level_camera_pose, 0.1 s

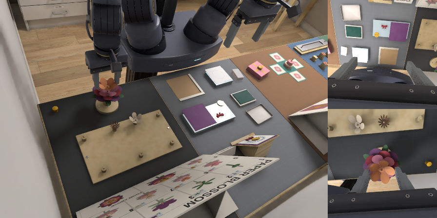R -73 556 524, 0 100 1, -88 1 -48, 55. L 317 369 600, 0 100 0, -88 0 -48, 110. Base. Camera 677, 16 77 62, 98 -20 0
R482639381500600501412501452055 L579592400500600500412500452110 B500500500

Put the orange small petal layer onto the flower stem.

R482640381500600501412501452053
